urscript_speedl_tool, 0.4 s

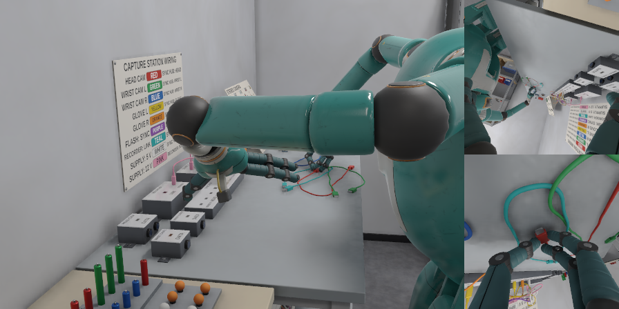R 277 456 1646, -29 81 -52, 70 -19 -69, 4, tips 0 -10 145, 12 17 147, -12 6 146. L 8 275 863, 31 67 68, -95 26 18, 126, tips 0 101 126, 12 -102 129, -12 -102 128. Base. Camera 1275, -1 24 97, 100 3 0

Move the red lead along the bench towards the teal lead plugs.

speedl(in_tool([0.000, 0.000, 0.000, 0.00, 0.00, 0.00]), a=5) # right
rq_move(228) # right
set_thumb([0.000, -0.024, 0.005]) # right
set_index([0.000, 0.026, 0.004]) # right
set_middle([0.000, 0.019, 0.003]) # right
speedl(in_tool([0.000, 0.000, 0.000, 0.00, 0.00, 0.00]), a=5) # left
rq_move(0) # left
set_thumb([0.000, 0.000, 0.000]) # left
set_index([0.000, 0.000, 0.000]) # left
set_middle([0.000, 0.000, 0.000]) # left
set_base([0.000, 0.000, 0.000])
